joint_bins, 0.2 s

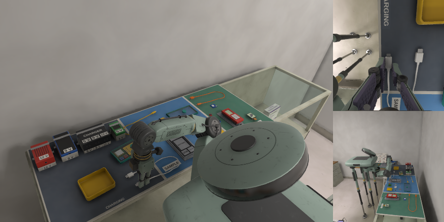R joints 49 109 -45 130 135 -108 6, 449 100 49, 0 0 -100, 100 2 0, 13. Torso joints 614. Base. Camera -51 387 833, 64 -48 -61, -56 -83 7

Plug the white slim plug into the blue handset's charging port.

128 128 128 128 128 128 128 0 128 128 128 128
